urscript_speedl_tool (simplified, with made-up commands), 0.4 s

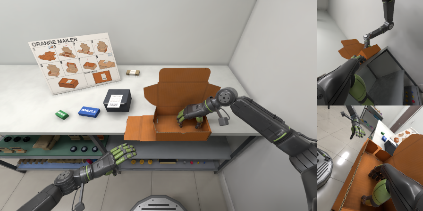R 147 520 354, -1 100 0, -99 -1 16, 60, tips 15 9 125, 21 84 125, 4 84 125, -13 85 122, -27 87 110. L -143 601 204, 64 69 34, -61 73 -31, 96, tips 15 36 107, 21 -129 107, 4 -130 108, -13 -131 104, -31 -125 83. Base. Head 0 47. Camera 1337, 0 73 68, 100 0 0

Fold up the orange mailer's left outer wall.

right: speedl(in_tool([0.001, -0.001, 0.000, 0.00, 0.00, 0.00]), a=5)
right: rq_move(136)
right: set_thumb([0.000, 0.000, 0.000])
right: set_index([0.000, 0.000, 0.000])
right: set_middle([0.000, 0.000, 0.000])
right: set_ring([0.000, 0.000, 0.000])
right: set_little([0.000, 0.000, 0.000])
left: speedl(in_tool([-0.022, 0.009, 0.114, 0.11, -0.33, -0.30]), a=5)
left: rq_move(0)
left: set_thumb([0.000, 0.000, 0.000])
left: set_index([0.000, 0.000, 0.000])
left: set_middle([0.000, 0.000, 0.000])
left: set_ring([0.000, 0.000, 0.000])
left: set_little([0.000, 0.000, 0.000])
set_base([0.000, 0.000, 0.000])
set_head([0.00, 0.00])
